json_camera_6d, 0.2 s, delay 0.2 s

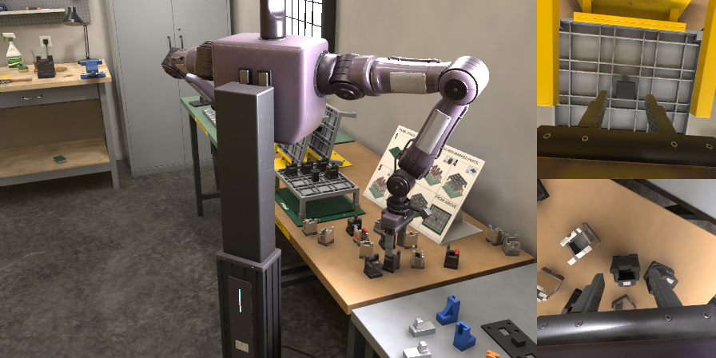R 373 201 1568, 1 91 40, -65 31 -69, 60. L 37 -216 2252, 83 31 47, -34 -38 86, 50. Base. Camera 906, -2 -91 -41
{"right": {"position": [0.373, 0.201, 1.568], "rotation": [0.757, 0.256, -0.600, -0.653, 0.313, -0.690], "gripper": 0.060}, "left": {"position": [0.037, -0.216, 2.252], "rotation": [-0.443, 0.872, 0.208, -0.344, -0.380, 0.859], "gripper": 0.050}, "base": [0.000, 0.000, 0.000]}

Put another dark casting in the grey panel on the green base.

{"right": {"position": [0.372, 0.218, 1.577], "rotation": [0.757, 0.256, -0.601, -0.653, 0.313, -0.690], "gripper": 0.060}, "left": {"position": [0.037, -0.216, 2.252], "rotation": [-0.443, 0.872, 0.208, -0.344, -0.380, 0.859], "gripper": 0.050}, "base": [0.000, 0.000, 0.000]}
